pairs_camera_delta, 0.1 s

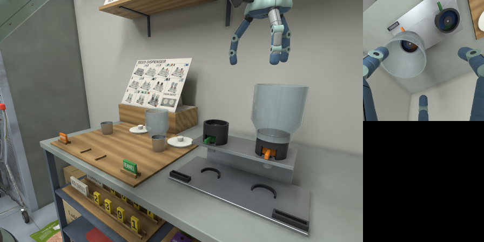R 193 -149 433, 6 95 32, 9 -32 94, 124, tips 0 -70 147, 60 35 147, -61 35 147. Base. Camera 311, 0 -96 -26

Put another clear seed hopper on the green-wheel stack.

position x=-39 y=+4 z=+50 rotation rx=-0.3 ry=-0.1 rz=+0.4 grip=+1 thumb thumb_x=+0 thumb_y=-1 thumb_z=+0 index index_x=+0 index_y=+1 index_z=+0 middle middle_x=+0 middle_y=+0 middle_z=+0 | base forward=+0 left=+0 turn_left=+0.0
